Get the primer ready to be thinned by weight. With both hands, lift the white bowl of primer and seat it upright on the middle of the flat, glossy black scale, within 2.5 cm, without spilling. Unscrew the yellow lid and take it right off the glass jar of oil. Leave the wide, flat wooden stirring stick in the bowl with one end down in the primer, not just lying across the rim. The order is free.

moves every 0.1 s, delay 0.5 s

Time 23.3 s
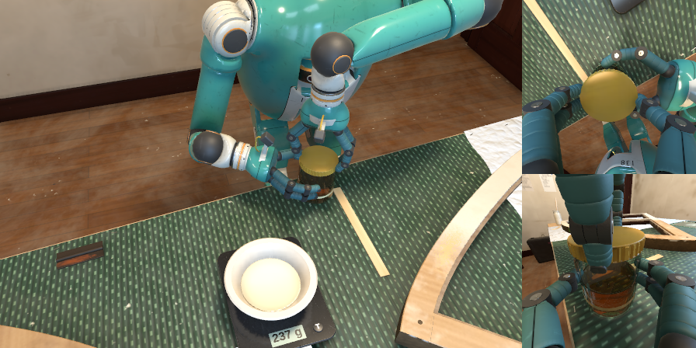C546 R527661408596517479479500402071t500455645i512543647m488543647e457694479 L529647406499600500402499521071t500544645i512457647m488456647e595581439

L501500501501454499500
L501500501500453499500
L500500501500454499500e492487507
L500500501501454499500
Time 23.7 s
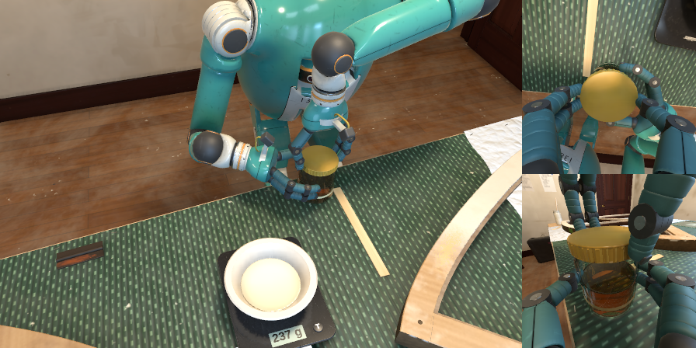C546 R527661408596518479479500402071t500455645i512543647m488543647e457694479 L529647406499600500412499452071t500544645i512457647m488457647e594576441

L500500501501454499500
L500500501501454499500
L500500501500453499500
L500500501500454499500e496495504
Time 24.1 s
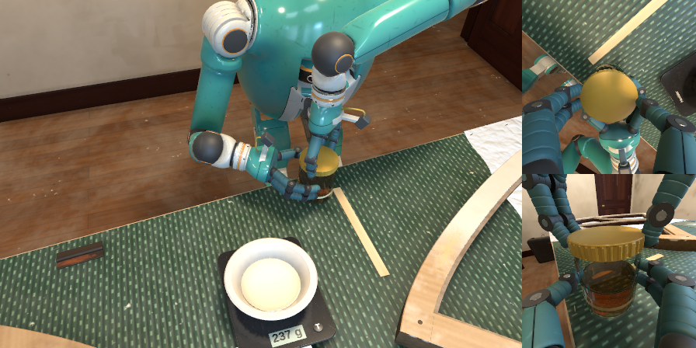C546 R527661408596518480479500402071t500455645i512543647m488543647e457694479 L529647406499600499464499407071t500544645i512457647m488457647e592572443

L500500501500455499500e499500500
L501499501500458499500e500500500
L501499500500464499500
L500499501500473500500e499499501
